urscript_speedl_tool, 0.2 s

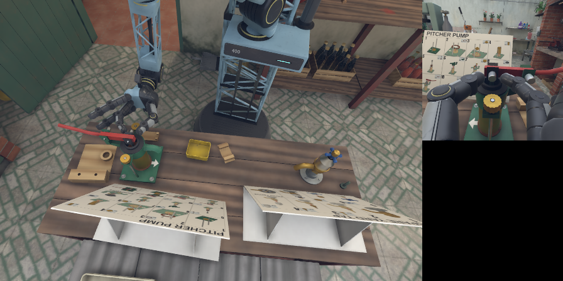R -234 585 390, -9 0 -100, -100 0 9, 28, tips 0 -27 175, 30 124 157, 0 25 178, -30 123 158. Base. Camera 780, 4 86 51, 100 -5 0

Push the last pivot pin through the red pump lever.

speedl(in_tool([0.009, -0.003, -0.067, 0.00, 0.00, 0.00]), a=5)
rq_move(208)
set_thumb([0.000, 0.000, 0.000])
set_index([0.000, 0.000, 0.000])
set_middle([0.000, 0.000, 0.000])
set_ring([0.000, 0.000, 0.000])
set_base([0.000, 0.000, 0.00])
